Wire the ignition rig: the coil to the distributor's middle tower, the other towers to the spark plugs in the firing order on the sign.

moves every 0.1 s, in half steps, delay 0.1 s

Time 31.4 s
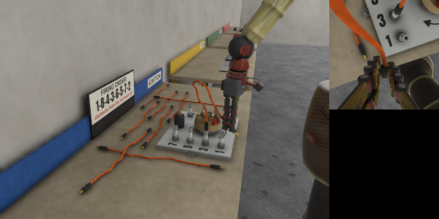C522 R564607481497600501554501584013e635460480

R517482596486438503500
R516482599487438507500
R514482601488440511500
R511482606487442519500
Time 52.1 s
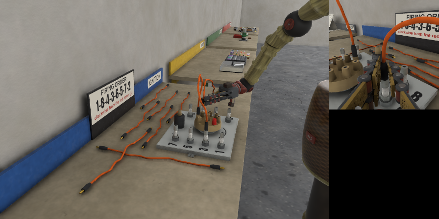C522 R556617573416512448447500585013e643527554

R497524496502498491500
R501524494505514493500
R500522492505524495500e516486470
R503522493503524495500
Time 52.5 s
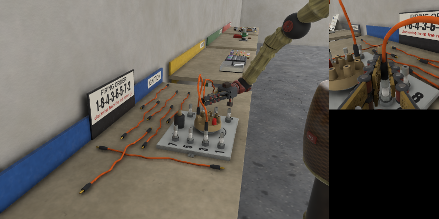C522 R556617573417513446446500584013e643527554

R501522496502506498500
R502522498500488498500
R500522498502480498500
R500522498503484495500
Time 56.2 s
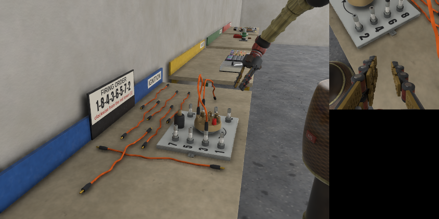C522 R607609612455581462433498574027e661494556

R511498628537458470500
R511506626536456476500
R513510607531460482500
R513508587528466486500
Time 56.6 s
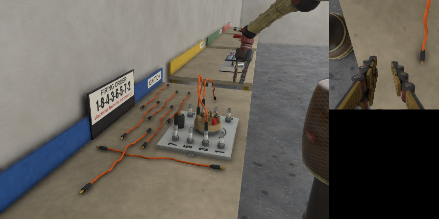C522 R611609639483595474414499552027e654501565

R511506563522474489500
R509502543515482493500
R504502522509490496500
hold
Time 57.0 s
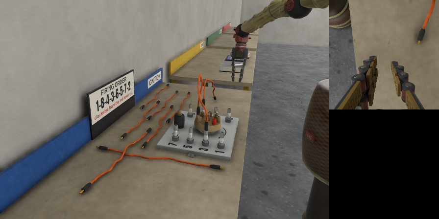C522 R614611654495599485406500534027e650507570

hold
hold
hold
hold
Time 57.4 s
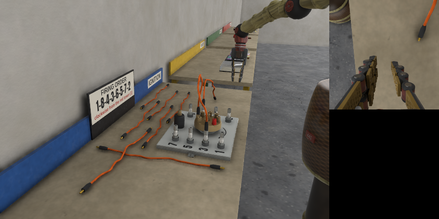C522 R614612655496599488405500532027e650507570

B502500500
B508501500
B516503500
B525505500
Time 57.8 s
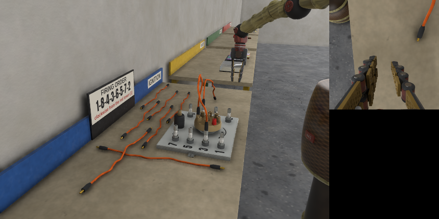C522 R612612655496599488405500532027e648507570

B532506500
B537507500
B539507501
B540507501
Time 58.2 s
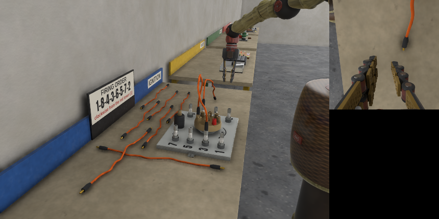C522 R598612651496599488405500532027e636507567

B539507501
B536507500
B530506500
B522504500
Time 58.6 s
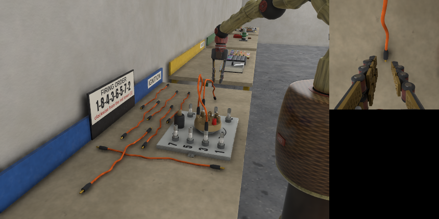C522 R581612648496599488405500532027e617507563

B513502500
hold
hold
hold
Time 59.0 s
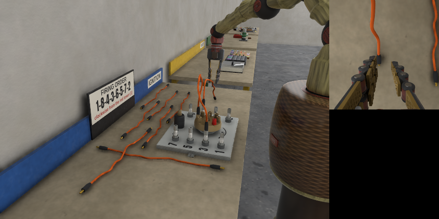C522 R578612647496599488405500532027e614507562

hold
hold
R503510495500502500500
R509526494500504500500
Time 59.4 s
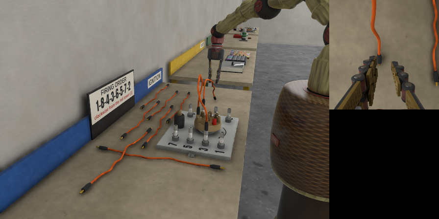C522 R578612647496599488405500532027e614507562

R516544491502508500500
R516552491502510500500
R514560489502508500500
R508564488502506500500
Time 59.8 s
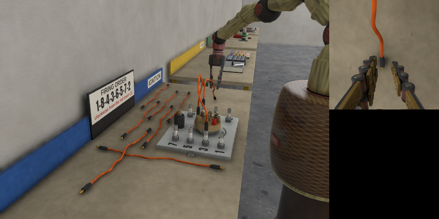C522 R580622646496599488407500538027e615511563

R504558489
R500546492
R501530494
R501518494
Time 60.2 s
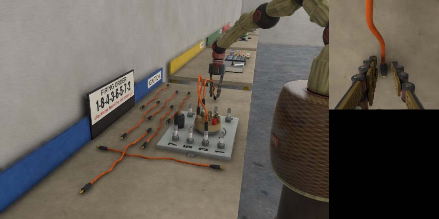C522 R580634645496599489408501539027e614517564

R501506496
hold
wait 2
R504496497500500500473
hold
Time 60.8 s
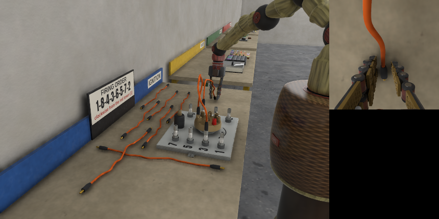C522 R580636644496599489408500539027e614519564

hold
R502494498
hold
hold
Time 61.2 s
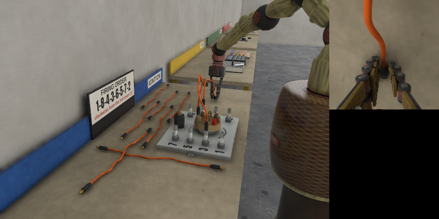C522 R580636644496599489408500539015e614519564

hold
hold
hold
hold
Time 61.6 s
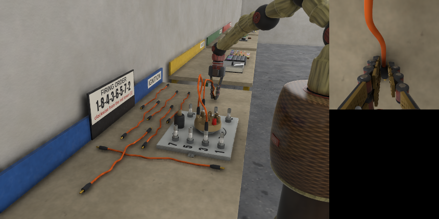C522 R580636644496599489408501539013e614519564

hold
hold
hold
hold
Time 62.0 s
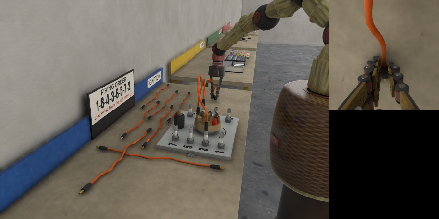C522 R580636644496599489408501539013e614519564

hold
hold
R503474495e502500498
R503448493500502502500
R502422481500506502500
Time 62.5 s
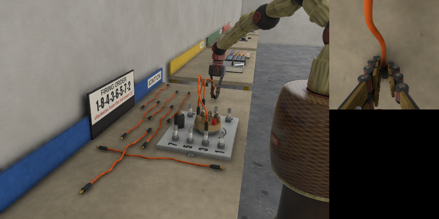C522 R580634644496599489408500539013e614518563

R504416458498512500500
R504424428496520501500
R505440403493528504500
R506454389491532504500
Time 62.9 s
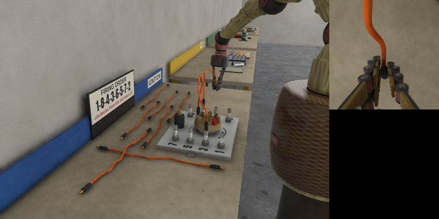C522 R581618634493599489413499549013e617502556

R506458385489532506500
R503462381485532509500
R500464380483530516500
R496466378478526521500
